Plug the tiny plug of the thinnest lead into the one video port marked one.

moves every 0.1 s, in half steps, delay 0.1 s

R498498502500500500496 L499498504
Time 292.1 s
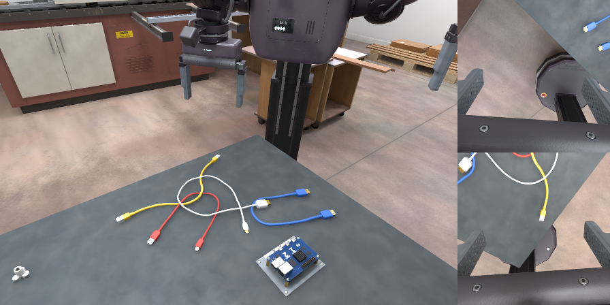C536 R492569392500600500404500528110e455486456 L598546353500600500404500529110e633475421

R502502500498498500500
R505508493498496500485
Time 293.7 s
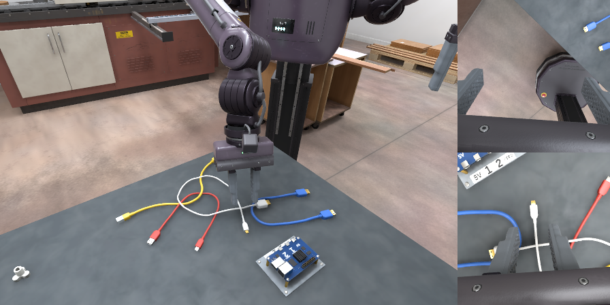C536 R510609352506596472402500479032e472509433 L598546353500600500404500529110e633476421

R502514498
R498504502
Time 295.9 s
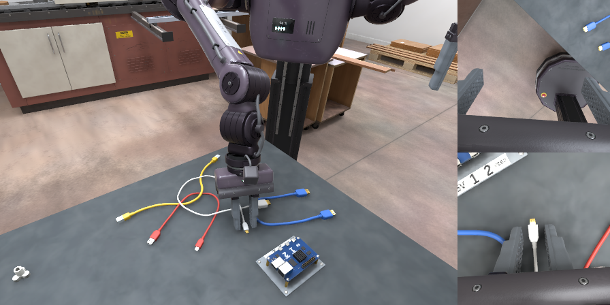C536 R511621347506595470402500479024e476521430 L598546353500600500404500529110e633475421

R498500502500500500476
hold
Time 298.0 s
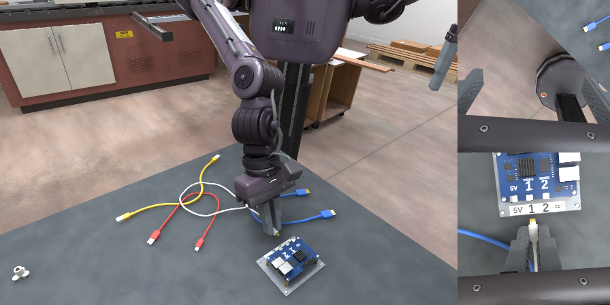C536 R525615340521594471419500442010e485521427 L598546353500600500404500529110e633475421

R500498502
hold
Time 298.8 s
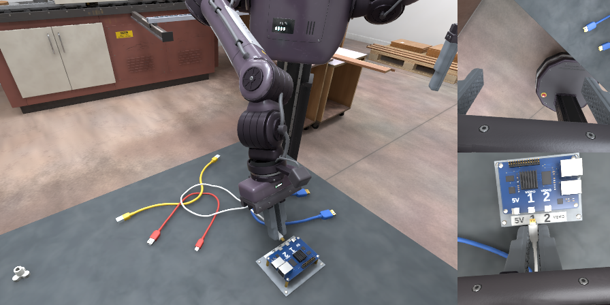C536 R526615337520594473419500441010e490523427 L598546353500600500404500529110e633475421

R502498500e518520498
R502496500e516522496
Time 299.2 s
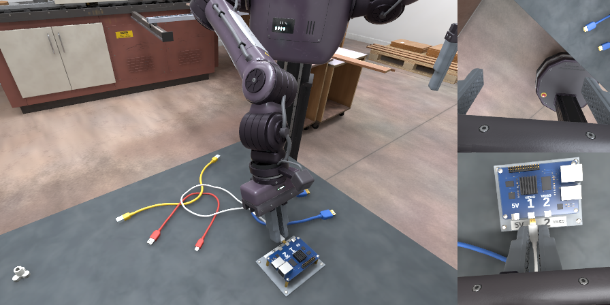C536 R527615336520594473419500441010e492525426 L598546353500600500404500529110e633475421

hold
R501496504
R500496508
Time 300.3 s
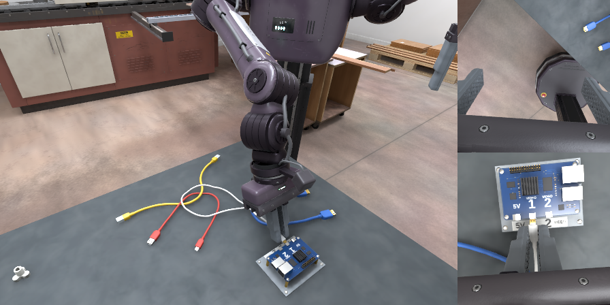C536 R527615337520594473419500441010e493526426 L598546353500600500404500529110e633475421

R506496492
R508496490
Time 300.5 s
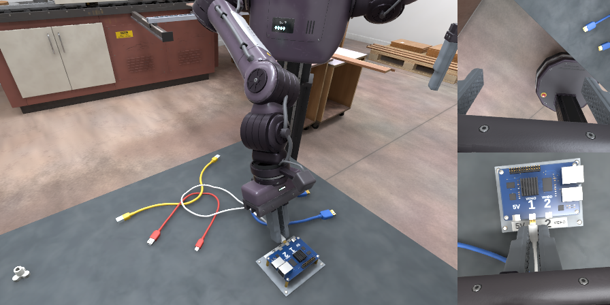C536 R527615336520595474419501441010e494526426 L598546354500600500404500529110e633475421

R510496490
R510496490
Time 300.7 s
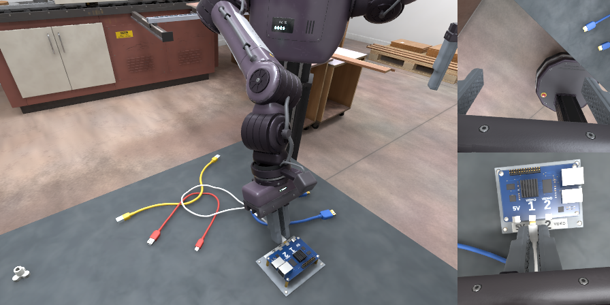C536 R528615336519595474419501441010e497527426 L598545354500600500404500529110e633475421

R508496490
R506496492
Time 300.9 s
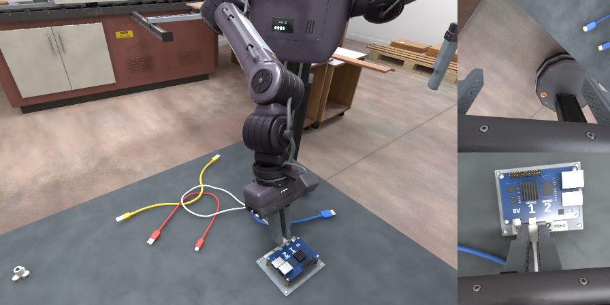C536 R528615335519595474419500441010e498528426 L598545354500600500404500529110e633475421

R505496497
R502496500
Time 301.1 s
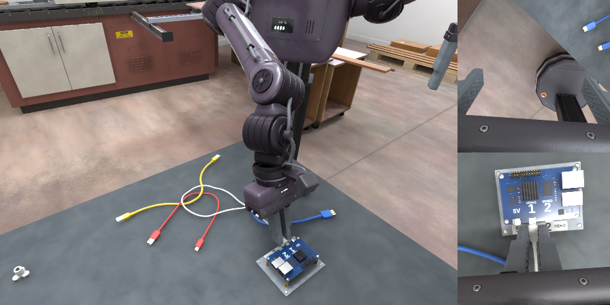C536 R528615335519595475419501441010e499528426 L598545354500600500404500529110e633475421

R499496504
R497496507
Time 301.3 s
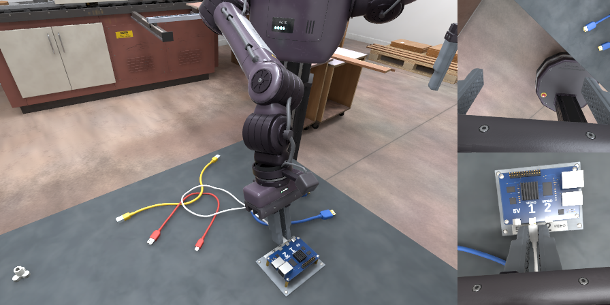C536 R528615335519595474419500441010e497527426 L598546353500600500404500529110e633475421

hold
R499496506
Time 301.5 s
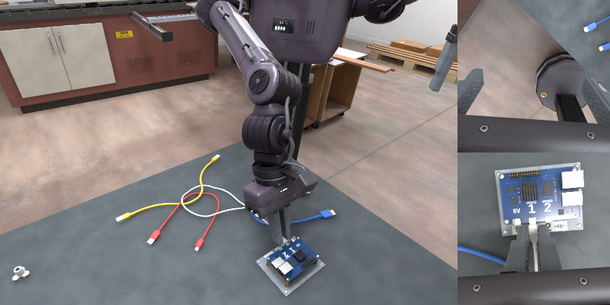C536 R528615335520594473419500441010e494526426 L598546353500600500404500529110e633475421

hold
L499498504
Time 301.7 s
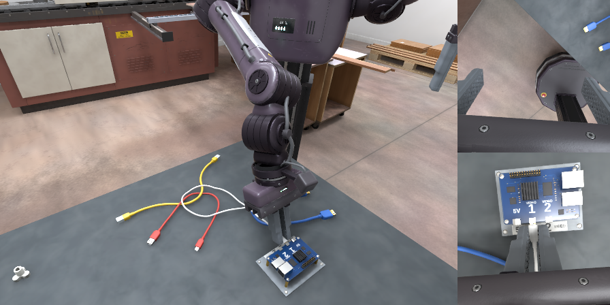C536 R528615335520594473419500441010e494526426 L598546353500600500404500529110e633475421

R499496506500498500516
hold
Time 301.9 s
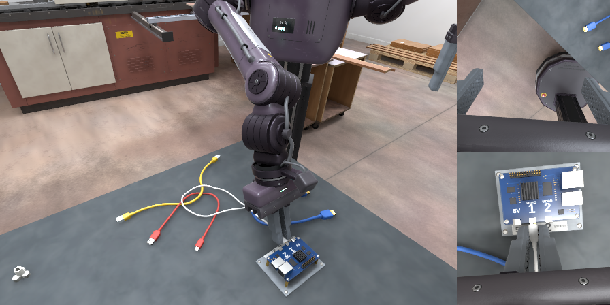C536 R528615335520594473419500441010e494526426 L598546353500600500404500529110e633475421

hold
R497496507
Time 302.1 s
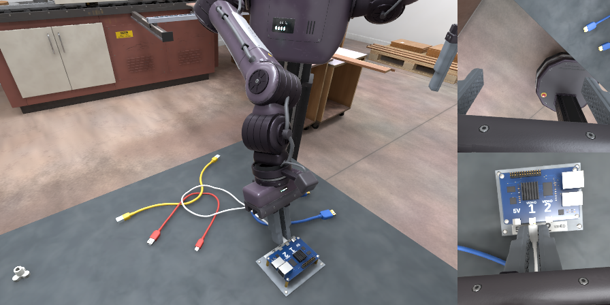C536 R528615335520594473419500441010e494526426 L598546353500600500404500529110e633475421

hold
hold
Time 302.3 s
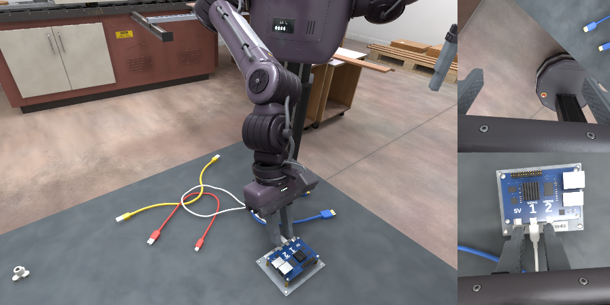C536 R528615336520594473420500441026e494526426 L598546353500600500404500529110e633475421

R497498505
R497492507
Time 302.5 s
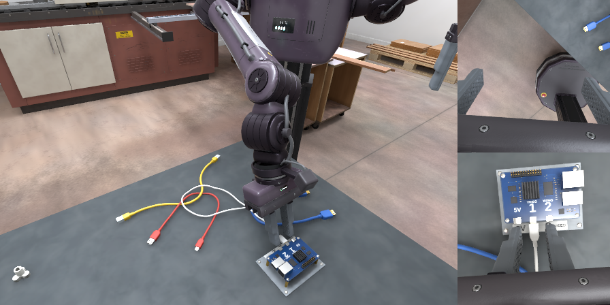C536 R528615336520594473420500441026e494526426 L598546354500600500404500529110e633475421

R496480509
R492466512
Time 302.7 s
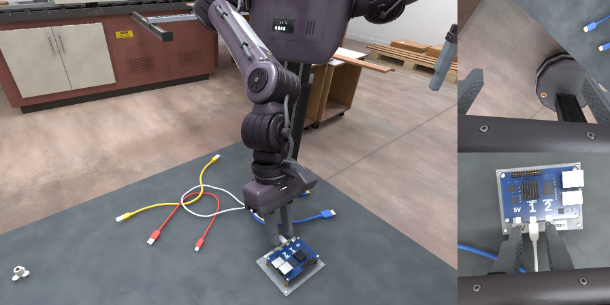C536 R528614336520594473420500441026e494526426 L598546353500600500404500529110e633475421

R489452517500502500507
R484442522
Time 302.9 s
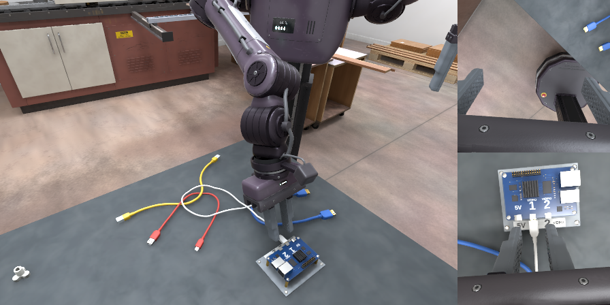C536 R527611336520594473420500441026e491523426 L598546353500600500404500529110e633475421

R483438524500500500513 L497498505
R483440524
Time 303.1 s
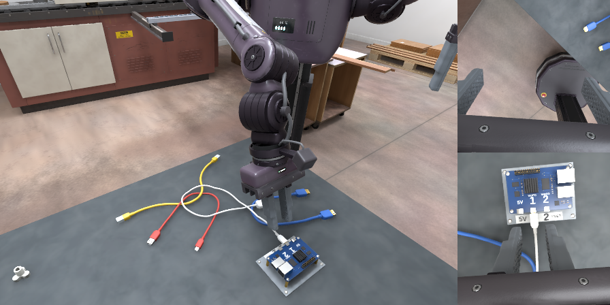C536 R526604338520594473419500441026e487518427 L598546353500600500404500529110e633475421

R485446524500500500514
R490462519
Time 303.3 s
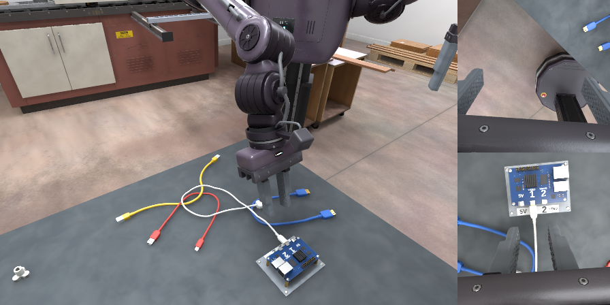C536 R524598341519594473419500441038e482513429 L598546353500600500404500529110e633475421

R492478512
R497488507
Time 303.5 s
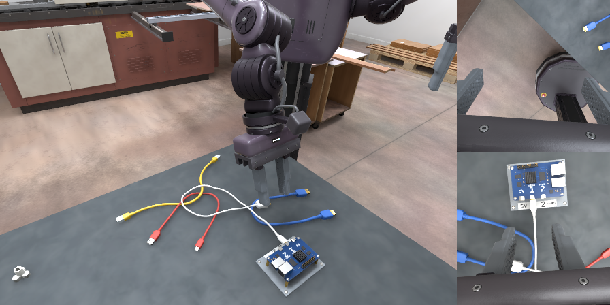C536 R523593343519594472419499441040e479511430 L598546354500600500404500529110e633475421

hold
hold
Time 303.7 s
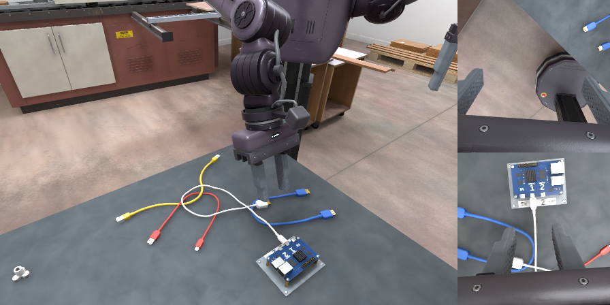C536 R523592343519594473419500441040e479510430 L598546353500600500404500529110e633475421

L499498504
hold
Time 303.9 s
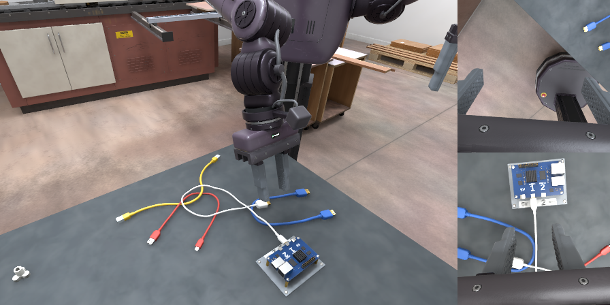C536 R523592343519594473419500441040e479510430 L598546353500600500404500529110e633475421

hold
hold
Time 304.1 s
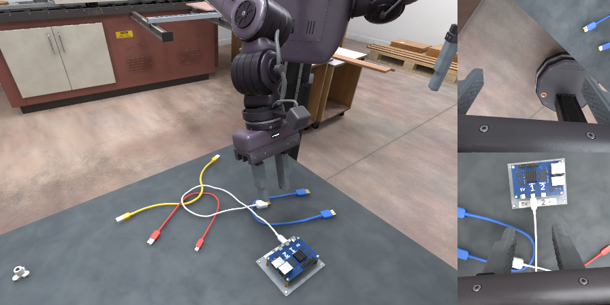C536 R523592343519594473419500441040e479510430 L598546353500600500404500529110e633475421

hold
hold
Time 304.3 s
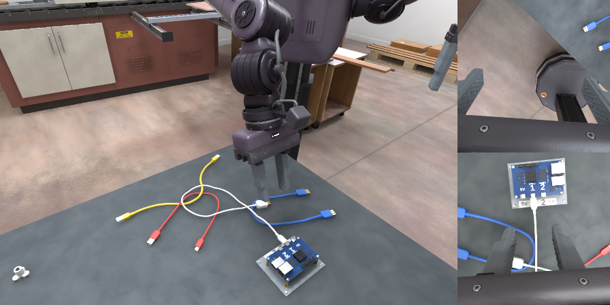C536 R523592343519594473419500441040e479510430 L598546353500600500404500529110e633475421

hold
hold
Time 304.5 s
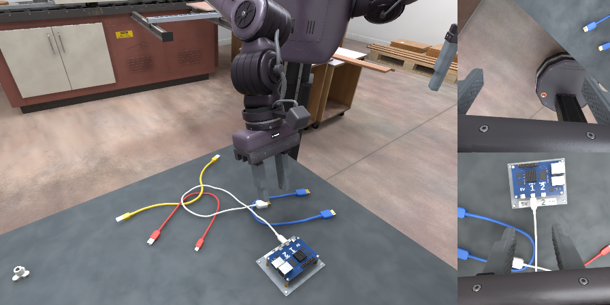C536 R523592343519594473419500441040e479510430 L598546353500600500404500529110e633475421

done
